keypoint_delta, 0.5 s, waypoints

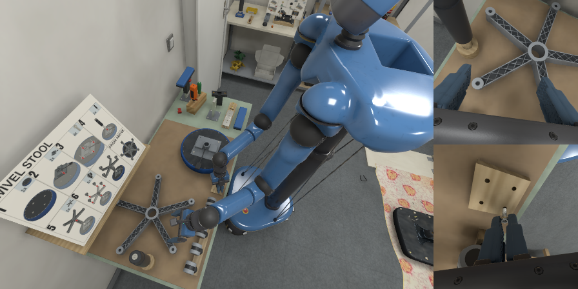R 93 1074 436, 8 94 -33, 97 0 24, 9. L -121 905 195, -64 77 0, 1 0 100, 94. Base. Camera 1129, 6 82 57, 100 -7 0

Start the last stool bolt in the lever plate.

R476437591477506530459506506 L500499499503500502500500502 B500500500
